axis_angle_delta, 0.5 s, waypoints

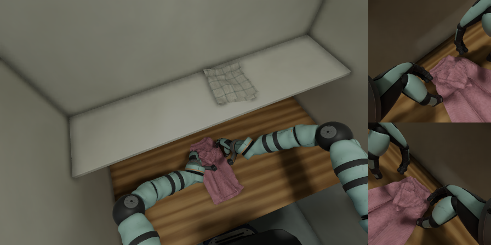R 538 -53 72, -2 17 -98, 96 26 2, 46, tips 13 10 105, 18 71 105, 3 67 105. L 526 72 72, 4 -22 -97, -100 -7 -2, 43, tips 13 -11 105, 18 -65 105, 3 -68 105. Base. Camera 190 138 1003, 52 -5 -85, -28 -95 -11

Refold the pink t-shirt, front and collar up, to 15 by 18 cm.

right position: -6.1 -0.6 0.8; rotation: -0.83 -0.29 0.47 2.9; gripper: 2.2; thumb: 0.0 1.2 0.0; index: 0.0 -1.4 0.0; middle: 0.0 -1.1 0.0
left position: -6.3 -0.8 0.8; rotation: 0.64 -0.01 -0.76 5.1; gripper: 2.4; thumb: 0.0 -1.1 0.0; index: 0.0 1.0 0.0; middle: 0.0 1.0 0.0
base: 0.0 0.0 0.0
